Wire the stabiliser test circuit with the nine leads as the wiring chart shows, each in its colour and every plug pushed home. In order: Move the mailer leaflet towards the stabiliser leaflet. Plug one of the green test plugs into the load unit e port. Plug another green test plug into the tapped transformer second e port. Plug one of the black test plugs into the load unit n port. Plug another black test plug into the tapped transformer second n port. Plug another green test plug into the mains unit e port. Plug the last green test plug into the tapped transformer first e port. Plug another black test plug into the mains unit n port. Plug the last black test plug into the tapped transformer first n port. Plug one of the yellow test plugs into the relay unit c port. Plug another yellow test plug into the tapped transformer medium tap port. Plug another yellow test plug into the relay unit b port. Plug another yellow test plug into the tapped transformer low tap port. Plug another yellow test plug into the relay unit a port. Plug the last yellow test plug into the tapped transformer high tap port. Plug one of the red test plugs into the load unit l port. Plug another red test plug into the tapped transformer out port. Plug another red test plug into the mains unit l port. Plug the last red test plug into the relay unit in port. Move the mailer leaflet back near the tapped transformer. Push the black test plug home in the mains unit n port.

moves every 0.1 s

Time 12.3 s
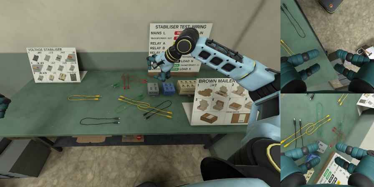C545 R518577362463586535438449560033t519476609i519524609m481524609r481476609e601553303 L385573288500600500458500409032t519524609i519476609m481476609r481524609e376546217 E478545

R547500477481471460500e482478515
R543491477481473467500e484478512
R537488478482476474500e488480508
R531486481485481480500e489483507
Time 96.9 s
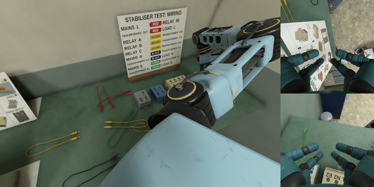C550 R602599365547574452425505434033t519476609i519524609m481517631r481483631e580531320 L370570212500600500518500402032t519524609i519476609m481483631r481516631e409528147 E443550

R518498485482455482500
R524499485485455480500
R531500487488455478500
R544504490491457478500
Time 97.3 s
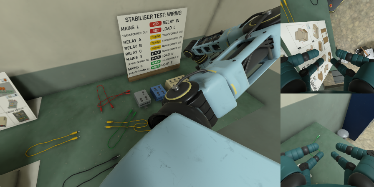C550 R610598361581553473466503406033t519476609i519524609m481517631r481483631e580524316 L370570212500600500518500402032t519524609i519476609m481483631r481516631e409528147 E443550

R554512492494460479500e497485493
R554532495496467483500e498504507
R547553496498474487500e497525522
R534571498499482492500e494545535
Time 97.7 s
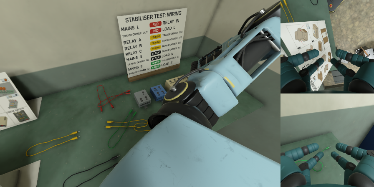C550 R625604361594535501501501400033t519476609i519524609m481517631r481483631e579523318 L370570212500600500518500402032t519524609i519476609m481483631r481516631e409528148 E443550

R523579499500488495500
R512573500
R505561500501496499500
R501540500
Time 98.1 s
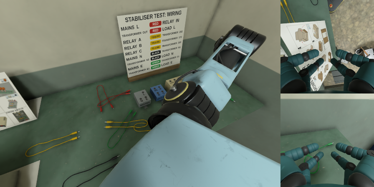C550 R633629360595529514515499401033t519476609i519524609m481517631r481483631e574540330 L370570212500600500518500402032t519524609i519476609m481483631r481516631e409528147 E443550

hold
hold
hold
hold
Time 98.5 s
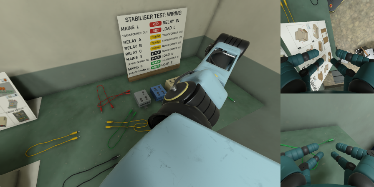C550 R633634361595529515516500401033t519476609i519524609m481517631r481483631e572545333 L370570212500600500518500402032t519524609i519476609m481483631r481516631e409528148 E443550

hold
hold
hold
R497480501500503502500
R491461505500506505500
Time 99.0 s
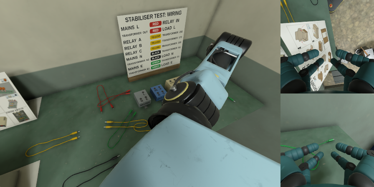C550 R632632361595530513514500401033t519476609i519524609m481517631r481483631e572544332 L370570212500600500518500402032t519524609i519476609m481483631r481516631e409528147 E443550

R478446513500511509500e521456468
R464442522500514512500
R450448530500517515500
R440457535500518516500
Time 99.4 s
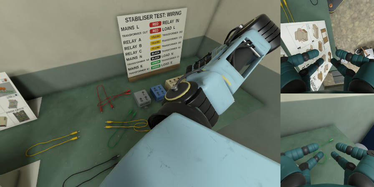C550 R620616368591542499499501400033t519476609i519524609m481517631r481483631e578532324 L370570212500600500518500402032t519524609i519476609m481483631r481516631e409528148 E443550

R433465537501519517500
R428471535502519517500e495515512
R425473529503520518500
R423474523503520518500
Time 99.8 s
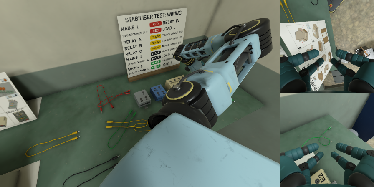C550 R598607378580558483478501402033t519476609i519524609m481517631r481483631e577534325 L370570212500600500518500402032t519524609i519476609m481483631r481516631e409528147 E443550

R422473517505521518500
R421472512506522518500e483513520
R420471508507522518500e481506519
R420471504508522518500e480500518
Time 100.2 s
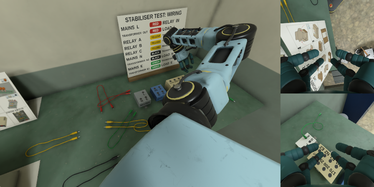C550 R572598382561574471456501410033t519476609i519524609m481517631r481483631e573538331 L370570212500600500518500402032t519524609i519476609m481483631r481516631e409528147 E443550

R419472501509522517500e480495515
R419472498510522517500e481494514
R418472495510522516500e482491511
R418472493511522516500e483488509
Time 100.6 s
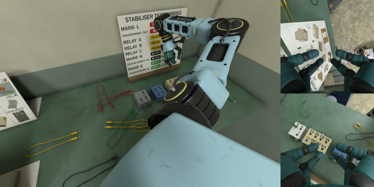C550 R547590382540586469437502423033t519476609i519524609m481517631r481483631e567536335 L370570212500600500518500402032t519524609i519476609m481483631r481516631e409528147 E443550

R417472490512522515500e483483507
R417473488513522514500e482476504
R416474485513522513500e480469501
R415475483513521512500e479472501
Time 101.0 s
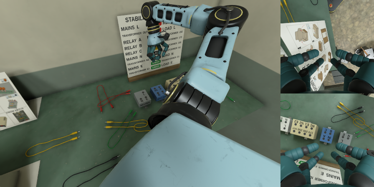C550 R524583379524593474422502437033t519476609i519524609m481517631r481483631e562529336 L370570212500600500518500402032t519524609i519476609m481483631r481516631e409528147 E443550

R414477479513520512500e478476502
R414478475513519511500e476477501
R416481470512517510500
R417483465512516509500
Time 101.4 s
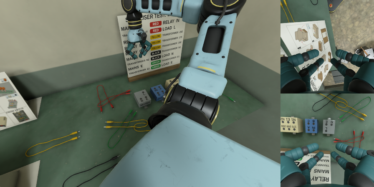C550 R497576373510598485411502454033t519476609i519524609m481517631r481483631e554521336 L370570212500600500518500402032t519524609i519476609m481483631r481516631e409528147 E443550

R419485459510514507500
R421488455510513507500
R424490454508512506500
R430492456508510505500
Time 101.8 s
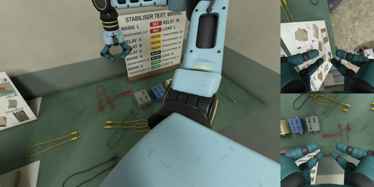C550 R469571359503600497405502469033t519476609i519524609m481517631r481483631e541511335 L370570212500600500518500402032t519524609i519476609m481483631r481516631e409528147 E443550

R450494467505507504500e466486496
hold
hold
hold
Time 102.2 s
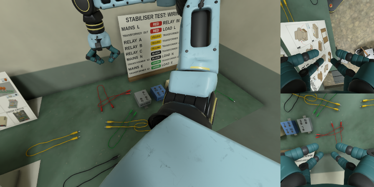C550 R460570353501600500404501474033t519476609i519524609m481517631r481483631e534507333 L370570212500600500518500402032t519524609i519476609m481483631r481516631e410528147 E443550

hold
hold
R500500499
B497496500
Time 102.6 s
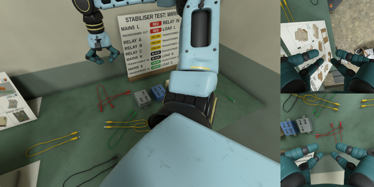C550 R459571352500600500404500474033t519476609i519524609m481517631r481483631e533507333 L370570212500600500518500402032t519524609i519476609m481483631r481516631e409528147 E443550

B492488500
B485478500
B479470500
B474463501
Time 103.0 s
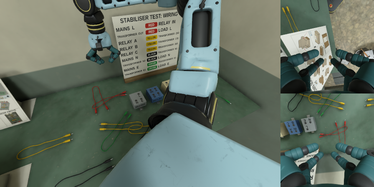C550 R460571353500600500403500474033t519476609i519524609m481517631r481483631e533508333 L371571212500600500518500402032t519524609i519476609m481483631r481516631e408528147 E443550

B470456501
B467451501
B464447501
B462445501
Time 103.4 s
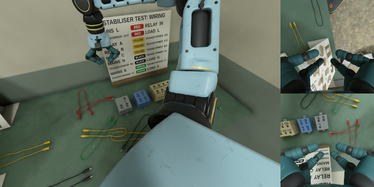C550 R459571352500600500404500474033t519476609i519524609m481517631r481483631e534507334 L370570212500600500518500402032t519524609i519476609m481483631r481516631e410528147 E443550

B462444501
B462444500
B463446500
B466450501
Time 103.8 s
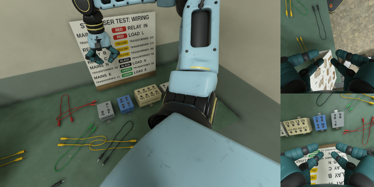C550 R459571352500600500404500474033t519476609i519524609m481517631r481483631e530507332 L370570212500600500518500402032t519524609i519476609m481483631r481516631e406528146 E443550

B469455501
B473461501
B478468500
B483476500
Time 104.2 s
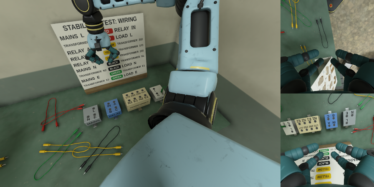C550 R459571352500600500404500474033t519476609i519524609m481517631r481483631e530507332 L370570212500600500518500402032t519524609i519476609m481483631r481516631e407528146 E443550

B489484500
B495493500
hold
hold
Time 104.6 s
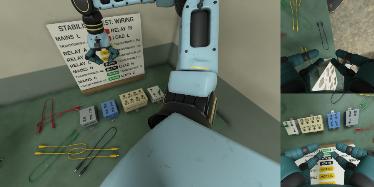C550 R459571352500600500404500474033t519476609i519524609m481517631r481483631e533507333 L370570212500600500518500402032t519524609i519476609m481483631r481516631e409528147 E443550

hold
hold
hold
hold
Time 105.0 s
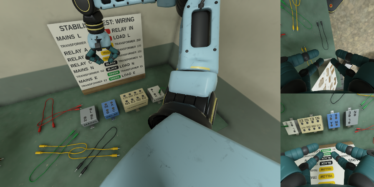C550 R459571352500600500404500474033t519476609i519524609m481517631r481483631e533507333 L370570212500600500518500402032t519524609i519476609m481483631r481516631e409528147 E443550

hold
hold
hold
hold
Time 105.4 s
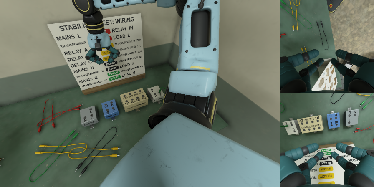C550 R459571352500600500404500474033t519476609i519524609m481517631r481483631e534507333 L370570212500600500518500402032t519524609i519476609m481483631r481516631e410528147 E443550

hold
R518500510493499498500
R534501520487498496500
R553503532482497495500
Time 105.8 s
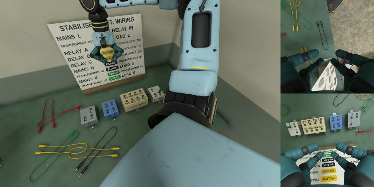C550 R465571356502600492404500473033t519476609i519524609m481517631r481483631e536510335 L370570212500600500518500402032t519524609i519476609m481483631r481516631e410528148 E443550

R565505538480496495500
R573507537479496494500
R578509532479496493500
R580512524478496492500e521526507
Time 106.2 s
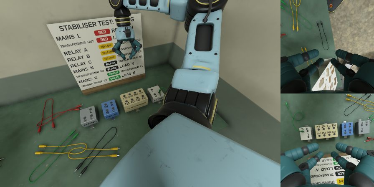C550 R484572366507596473405499469033t519476609i519524609m481517631r481483631e544520339 L370570212500600500518500402032t519524609i519476609m481483631r481516631e409528147 E443550

R581515515477495491500e516517503
R581518507476495490500e509504499
R581519500476495489500e505497497
R580520495476495489500e502495497
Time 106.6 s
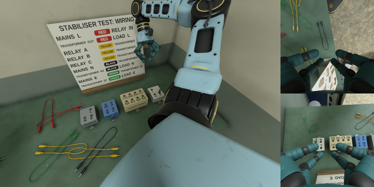C550 R512579370519583448407499464033t519476609i519524609m481517631r481483631e550524339 L370570212500600500518500402032t519524609i519476609m481483631r481516631e409528147 E443550

R580521490476495489500e500496498
R579522485476495489500e497496499
R578522481476495489500e495497500
R576522475477496489500e497499501
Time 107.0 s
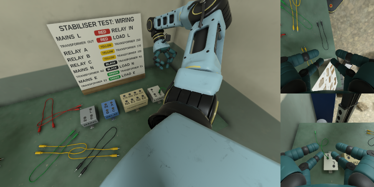C550 R537586365530564430408499460033t519476609i519524609m481517631r481483631e550523339 L370570212500600500518500402032t519524609i519476609m481483631r481516631e409528147 E443550

R574522470479496489500e497499501
R570521463481496490500e498497499
R566520456482496491500e500496498
R560521448485496492500e503494496
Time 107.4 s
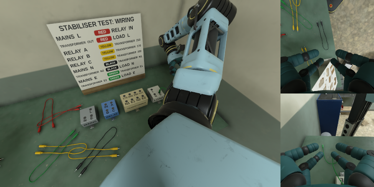C550 R556592356538547420410500457033t519476609i519524609m481517631r481483631e550522338 L370570212500600500518500402032t519524609i519476609m481483631r481516631e409528147 E443550

R554524443487497493500e505495496
R546535444490497495500
R539548450492498496500
R529562460494498497500
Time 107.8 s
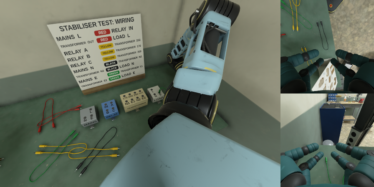C550 R573604338543533416411500455033t519476609i519524609m481517631r481483631e552523339 L370571212500600500518500402032t519524609i519476609m481483631r481516631e409528148 E443550

R522572470496498498500
R515578479497499498500
R510580485499499499500
R506572490
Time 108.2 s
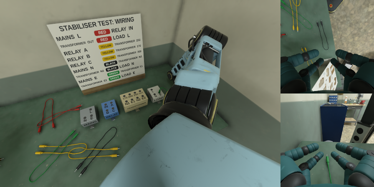C550 R578628332544528415411500454033t519476609i519524609m481517631r481483631e559543341 L370570212500600500518500402032t519524609i519476609m481483631r481516631e409528147 E443550

R503560493
R501540495
hold
hold
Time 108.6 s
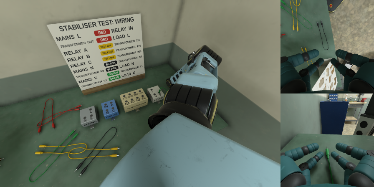C550 R578640330544528415411500454033t519476609i519524609m481517631r481483631e562559339 L370570212500600500518500402032t519524609i519476609m481483631r481516631e409528147 E443550

hold
hold
hold
R501507495500495500500
R502514491500490500500
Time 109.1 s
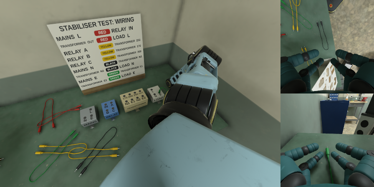C550 R578641330545529416412500453033t519476609i519524609m481517631r481483631e562560339 L370571212500600500518500402032t519524609i519476609m481483631r481516631e409528147 E443550

R502517491500490500500
R501516494
hold
hold
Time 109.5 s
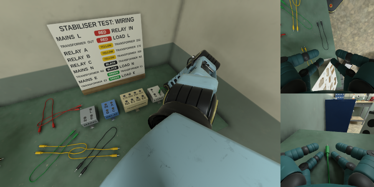C550 R579646328552528419416500446033t519476609i519524609m481517631r481483631e563564338 L370571212500600500518500402032t519524609i519476609m481483631r481516631e409528147 E443550

R501502499
Rr500501501
hold
Rm500499501r500502502
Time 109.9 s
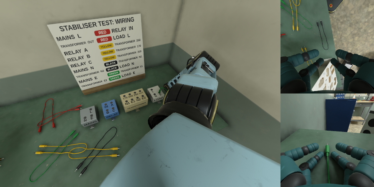C550 R579647328553528420416500445033t519476609i519524609m481517631r481483631e563564338 L370571212500600500518500402032t519524609i519476609m481483631r481516631e409528148 E443550

Rm500492501r500508501
Rm500483494r500517493
Rm500484493
Rm500491495r500510494
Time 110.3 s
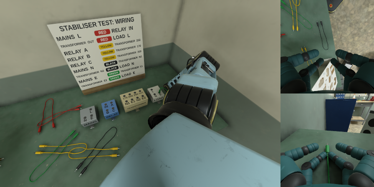C550 R579647328553528420416500445033t519476609i519524609m481509630r481491630e563564338 L370571212500600500518500402032t519524609i519476609m481483631r481516631e409528148 E443550

Rm497496497r498506497
Rm497496498r497505498
Rm497496498r498504498
Rm497497499r498504499
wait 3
R501499499
